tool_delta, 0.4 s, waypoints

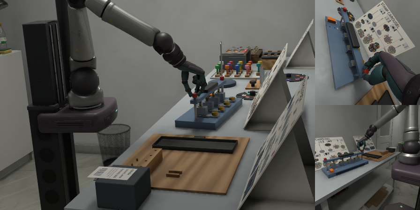R 115 429 1799, 4 100 -3, 94 -3 35, 11, tips 14 31 124, 24 56 126, 6 59 125, -10 43 56, -22 42 51. Base. Camera 568, -2 25 97, 100 6 0

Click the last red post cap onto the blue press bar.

R500500506500500500489t500510497i499495498m500494497r500499500l500500500 B500500500
